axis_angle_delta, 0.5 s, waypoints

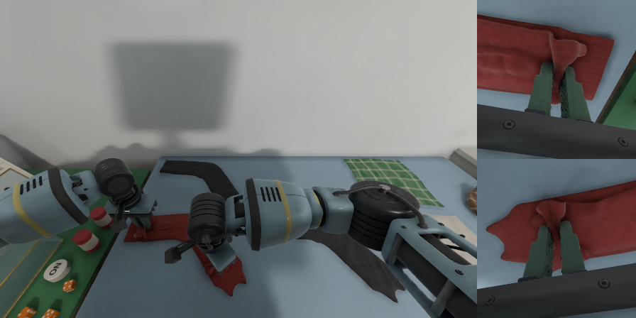R 383 58 825, 0 0 -100, 76 65 0, 10. L 488 291 825, 0 0 -100, -1 100 0, 11. Base. Head 0 40. Camera 192 0 1337, 77 0 -64, 0 -100 0

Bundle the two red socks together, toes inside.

right position: -1.1 -1.0 -0.2; gripper: 4.2
left position: 0.0 1.5 -0.2; rotation: -0.95 0.22 -0.23 0.1; gripper: 4.2
base: 0.0 0.0 0.0
